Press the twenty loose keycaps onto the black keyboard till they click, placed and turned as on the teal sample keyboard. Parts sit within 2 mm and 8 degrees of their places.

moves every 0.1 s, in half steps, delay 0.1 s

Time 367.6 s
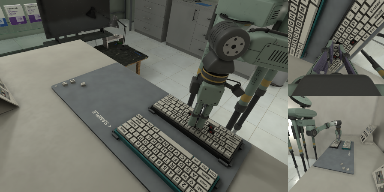C538 R551590339500600500539500592015e640544346

R554504482500566500500e546494532
R539502487500548500500
R524502493500532500500
R514502496498518499500
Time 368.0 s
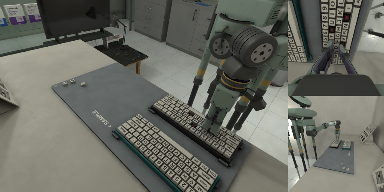C538 R560590336500600500570500571015e648546352

hold
hold
hold
hold
R498506499
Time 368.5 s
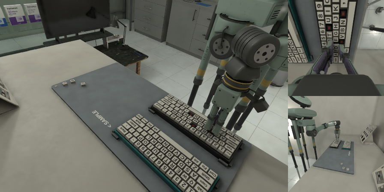C538 R560591336500600500572500569015e648546352

R498512499
R498512499
R500510500
R500506500
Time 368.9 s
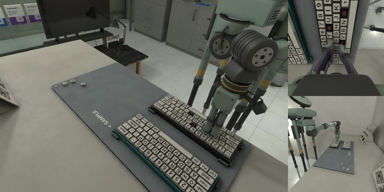C538 R560593335500600500572500569015e648547351

R500504500500500500510
R500502500500500500506
hold
hold
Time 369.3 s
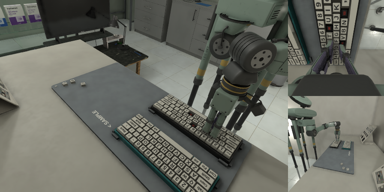C538 R560593336500600500572500569022e648548351

hold
R500494500
R499490502500500500479
R499492502
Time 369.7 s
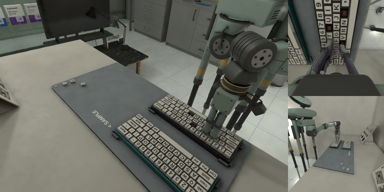C538 R560592336500600500572500569018e648547351

hold
hold
hold
hold
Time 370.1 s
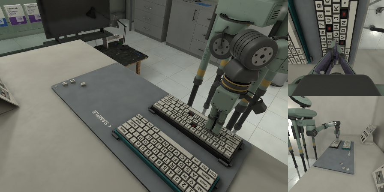C538 R560592336500600500572500569000e648547351

R500502500
R500510500
R500518500
R500522500
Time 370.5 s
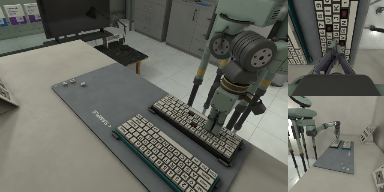C538 R560594336500600500572501569000e648548351

R500520500
R501524498e502504501
R501526498
R501528498
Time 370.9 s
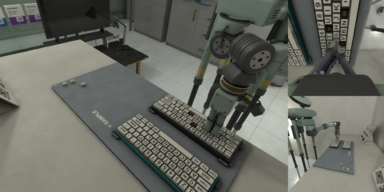C538 R560594336499600499572501569000e648548351

hold
hold
R501506498
R497488501504500497520
R478480511503502499500
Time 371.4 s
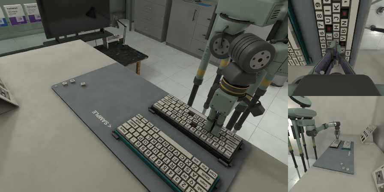C538 R560593336500600500572500569000e648548351

R457480524500504500500
R430490536500506500500e439476466
R408496547500508500500e416472458
R394498556500508500500e399474456
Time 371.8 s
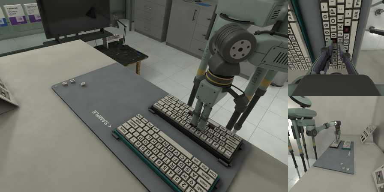C538 R546591343500600500575500566026e635543344

R389500560500508500500e388478459
R389500560500508500500e382482465
R387500559499510502500e378484473
R390502558499510502500e379488483
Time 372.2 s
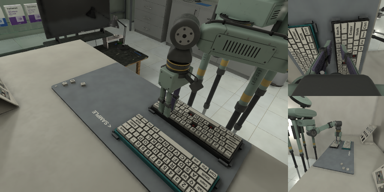C538 R521591356501600500579499561026e609538336

R387502559501510503500e376490493
R387502559501508503500e377490503
R389500560499508502500e377494512
R390500558499510502500e379498520
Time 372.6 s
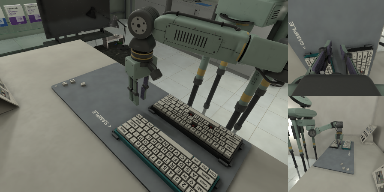C538 R497591369501600500583500556026e581536337

R390502558501510503500e381500530
R387502559502510501500e383502538
R387502559499508502500e385506546
R388502557499508502500e392506555
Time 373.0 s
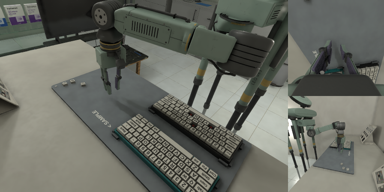C538 R473591382501600500587499550026e554536345

R392504555499510502500e397508562
R402504549501508503500e412510561
R417504543501506503500e428510556
R441502529499504502500
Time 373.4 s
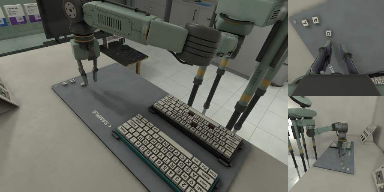C538 R452592394501600500590499544026e534538359

R461502517499504502500
R480502507
hold
hold
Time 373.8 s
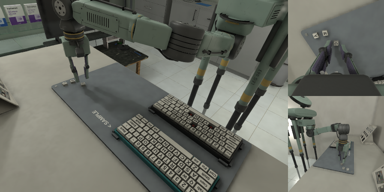C538 R446592396501600500590499543026e529539363

hold
hold
R500516500
R500530500500498500500
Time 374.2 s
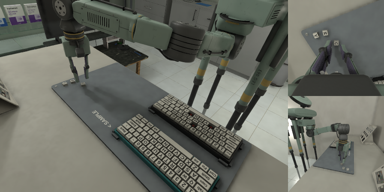C538 R446594396500600500590500543026e530540363

R500532500
R502526501500498500500
R502516501
R500508500
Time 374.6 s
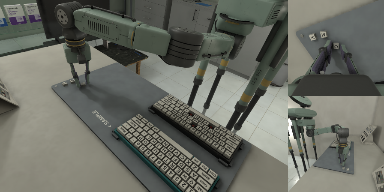C538 R446599396500600500590500544026e530543362

R500504500
hold
R500500500500500500487
hold
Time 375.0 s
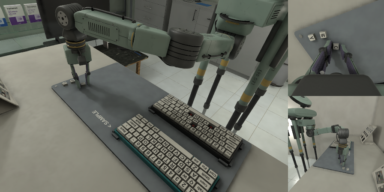C538 R446599396500600500590500544024e530543362

hold
hold
hold
hold
R504480497500496500500e507482499
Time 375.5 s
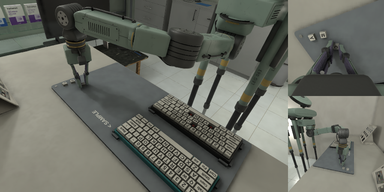C538 R446599396500600500590500544015e530543362

R510458494500490500500
R534452484500472500500
R558462473500452500500
R582478459500430500500e578468445
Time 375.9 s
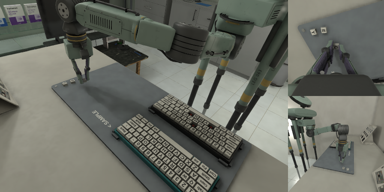C538 R452591394500600500582500558015e536537357

R601490450500414500500e597466440
R610496446500406500500e610468442
R609500448503406499500
R611502447503404499500e611498452
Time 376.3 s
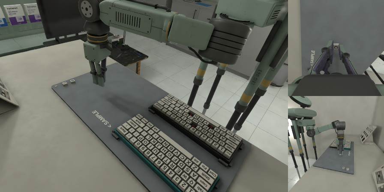C538 R476589382499600500523501597015e559531345

R612502446501402498500e614500460
R612502446501404498500e617496471
R611500447501406498500e617512475
R611500447501406498500e620508486
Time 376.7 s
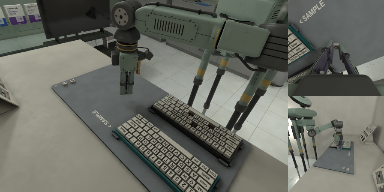C538 R497589372499600499462500593015e585531338

R612502446501402498500e627490502
R611502447501404498500e626480515
R611502447501404498500e625510514
R610502446501406498500e621518521
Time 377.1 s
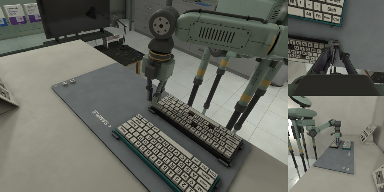C538 R524589359499600499407499537015e612531339

R611504445501404498500e621504537
R610502446501406498500e617486553
R609502448501406498500
R599502454501416498500
